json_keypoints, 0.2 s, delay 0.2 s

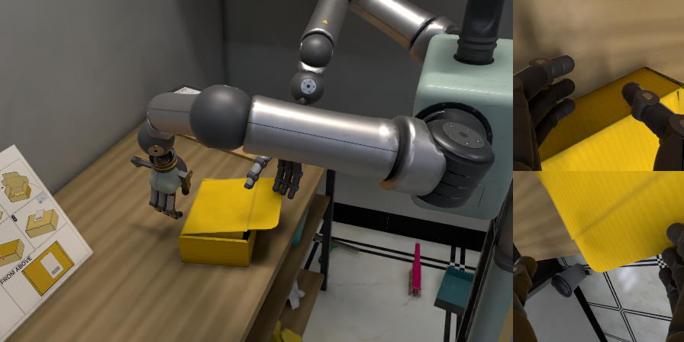R 423 68 159, 21 52 -83, -31 -77 -56, 120, tips 0 -70 145, 23 68 147, 0 68 146, -23 68 146. L 655 79 74, 7 -35 -93, -17 -93 34, 44, tips 0 32 145, 23 -30 147, 0 -30 147, -23 -30 146. Base. Camera 109 959 799, 30 -79 -54, -94 -35 -2
{"right": {"points": [398.1, 6.0, 258.3, 445.2, 121.8, 198.0, 401.6, 14.7, 119.8], "thumb": [0.0, -69.5, 144.9], "index": [23.0, 68.2, 146.8], "middle": [0.0, 67.8, 146.5], "ring": [-23.0, 68.2, 146.4]}, "left": {"points": [646.0, 121.2, 185.9, 649.3, 49.3, 84.6, 660.0, 108.8, 63.1], "thumb": [0.0, 31.9, 145.2], "index": [23.0, -30.2, 146.7], "middle": [0.0, -30.0, 147.0], "ring": [-23.0, -29.9, 146.1]}, "base": [0.0, 0.0, 0.000]}

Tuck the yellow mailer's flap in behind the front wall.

{"right": {"points": [397.8, 6.5, 258.2, 445.0, 122.7, 198.1, 401.2, 14.9, 119.5], "thumb": [0.0, -69.3, 145.3], "index": [23.0, 68.2, 146.9], "middle": [0.0, 68.4, 146.3], "ring": [-23.0, 68.3, 146.3]}, "left": {"points": [643.2, 101.8, 171.4, 647.3, 29.8, 70.2, 658.2, 89.3, 48.7], "thumb": [0.0, 31.9, 145.4], "index": [23.0, -29.7, 146.9], "middle": [0.0, -29.6, 146.9], "ring": [-23.0, -29.9, 146.0]}}
